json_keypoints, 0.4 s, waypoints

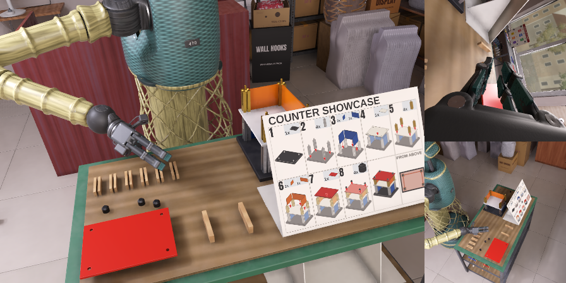R 682 -291 917, 83 49 -26, 50 -44 75, 21. Camera 1474 -425 1491, -78 29 -56, 39 92 -8
{"arm": {"points": [582.8, -349.4, 948.4, 672.3, -281.6, 901.3, 692.6, -299.6, 932.1]}}

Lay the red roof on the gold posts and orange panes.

{"arm": {"points": [588.5, -373.9, 931.4, 691.2, -352.0, 869.7, 707.1, -362.7, 905.9]}}
